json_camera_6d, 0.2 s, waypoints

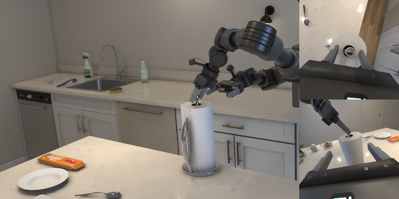R 312 -26 1848, -68 33 -65, -71 -11 69, 110. L 198 -9 1730, -35 78 52, 58 -25 77, 62. Camera 1670, -9 -97 -24
{"right": {"position": [0.312, -0.026, 1.848], "rotation": [-0.156, -0.937, -0.313, -0.712, -0.113, 0.693], "gripper": 0.110}, "left": {"position": [0.198, -0.009, 1.730], "rotation": [-0.734, -0.569, 0.371, 0.584, -0.250, 0.773], "gripper": 0.062}}

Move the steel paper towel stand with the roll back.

{"right": {"position": [0.313, -0.026, 1.848], "rotation": [-0.156, -0.937, -0.313, -0.714, -0.112, 0.691], "gripper": 0.110}, "left": {"position": [0.198, -0.005, 1.732], "rotation": [-0.733, -0.571, 0.369, 0.584, -0.249, 0.773], "gripper": 0.062}}
